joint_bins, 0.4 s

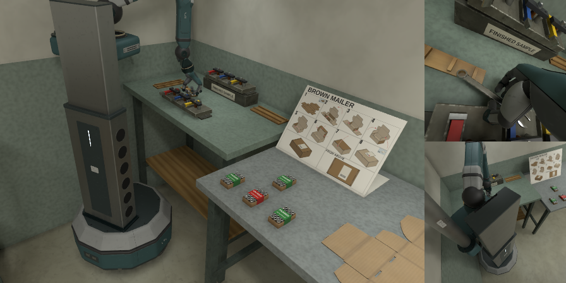R joints 47 55 127 -20 8, 323 -256 879, -15 30 -94, 55 -77 -33, 12, tips 17 28 106, 18 66 108, 6 43 74. Torso joints 820. Base. Camera -1118 -1054 1536, 79 36 -50, 43 -90 4

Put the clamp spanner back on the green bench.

128 128 128 128 128 8 128 130 128 129 123 128 128 128 128 128 128 128 128
